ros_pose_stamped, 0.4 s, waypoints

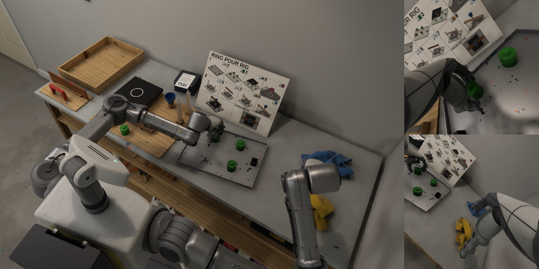R 396 -555 1124, 0 0 -100, 100 0 0, 104, tips 9 -10 133, 26 112 135, 7 113 135, -11 43 72. L 667 -156 892, 3 -1 -100, -96 26 -4, 53, tips 13 -16 134, 26 -85 135, 7 -86 135, -11 -44 69. Base. Camera -206 -425 2002, 60 23 -77, 35 -93 0
right_pose: {position: {x: 0.3964, y: -0.5551, z: 1.1241}, orientation: {x: -0.707, y: -0.707, z: 0.000, w: 0.001}}
right_gripper: {position: 0.1037}
right_thumb: {thumb_x: 0.0087, thumb_y: -0.0101, thumb_z: 0.1330}
right_index: {index_x: 0.0258, index_y: 0.1122, index_z: 0.1350}
right_middle: {middle_x: 0.0065, middle_y: 0.1127, middle_z: 0.1353}
right_ring: {ring_x: -0.0109, ring_y: 0.0433, ring_z: 0.0718}
left_pose: {position: {x: 0.6674, y: -0.1560, z: 0.8925}, orientation: {x: -0.607, y: 0.794, z: -0.014, w: 0.011}}
left_gripper: {position: 0.0528}
left_thumb: {thumb_x: 0.0130, thumb_y: -0.0165, thumb_z: 0.1336}
left_index: {index_x: 0.0259, index_y: -0.0852, index_z: 0.1354}
left_middle: {middle_x: 0.0066, middle_y: -0.0858, middle_z: 0.1350}
left_ring: {ring_x: -0.0107, ring_y: -0.0445, ring_z: 0.0687}
base: {forward: 0.0000, left: 0.0000, turn_left: 0.000}

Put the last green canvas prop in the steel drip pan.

right_pose: {position: {x: 0.3966, y: -0.5552, z: 1.1243}, orientation: {x: -0.707, y: -0.707, z: 0.000, w: 0.001}}
right_thumb: {thumb_x: 0.0088, thumb_y: -0.0099, thumb_z: 0.1331}
right_index: {index_x: 0.0259, index_y: 0.1122, index_z: 0.1349}
right_ring: {ring_x: -0.0109, ring_y: 0.0433, ring_z: 0.0717}
left_pose: {position: {x: 0.6649, y: -0.1515, z: 0.9284}, orientation: {x: -0.607, y: 0.794, z: -0.012, w: 0.013}}
left_thumb: {thumb_x: 0.0133, thumb_y: -0.0176, thumb_z: 0.1337}
left_index: {index_x: 0.0263, index_y: -0.0851, index_z: 0.1354}
left_middle: {middle_x: 0.0066, middle_y: -0.0855, middle_z: 0.1349}
left_ring: {ring_x: -0.0108, ring_y: -0.0430, ring_z: 0.0712}
base: {forward: 0.0000, left: -0.0002, turn_left: 0.000}
